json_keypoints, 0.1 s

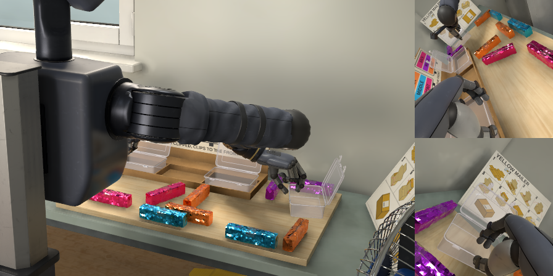R 585 -382 74, 9 -35 -93, 23 -90 36, 20, tips 15 30 124, 24 64 126, 6 64 125, -10 40 66, -22 39 60. L 551 152 116, 0 0 -100, 0 100 0, 45, tips 15 -17 125, 24 -77 126, 7 -76 126, -10 -40 66, -21 -39 60. Base. Camera -897 -731 701, 88 36 -31, 39 -92 4
{"right": {"points": [573.5, -340.4, 186.3, 580.2, -364.5, 67.3, 589.1, -400.2, 81.6], "thumb": [15.3, 29.5, 124.4], "index": [23.7, 64.1, 125.6], "middle": [6.1, 64.0, 125.0], "ring": [-10.1, 40.0, 65.8], "little": [-21.5, 38.7, 59.5]}, "left": {"points": [550.5, 151.4, 235.7, 550.8, 183.8, 115.8, 550.7, 119.2, 115.7], "thumb": [14.7, -16.8, 124.8], "index": [23.8, -76.5, 125.8], "middle": [6.5, -76.3, 125.5], "ring": [-9.7, -40.3, 66.1], "little": [-21.4, -39.3, 59.6]}, "base": [0.0, 0.0, 0.000]}

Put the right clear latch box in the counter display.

{"right": {"points": [573.7, -339.5, 169.0, 580.7, -367.8, 51.5, 587.8, -396.8, 63.2], "thumb": [15.3, 34.0, 124.4], "index": [23.7, 58.7, 125.5], "middle": [6.1, 60.1, 125.0], "ring": [-10.1, 39.8, 66.1], "little": [-21.3, 38.8, 59.6]}, "left": {"points": [550.7, 151.4, 235.6, 551.0, 183.7, 115.6, 551.0, 119.3, 115.6], "thumb": [14.5, -17.0, 124.8], "index": [23.8, -76.6, 125.8], "ring": [-9.8, -40.2, 65.4], "little": [-21.2, -39.3, 59.6]}, "base": [0.1, 0.0, 0.000]}
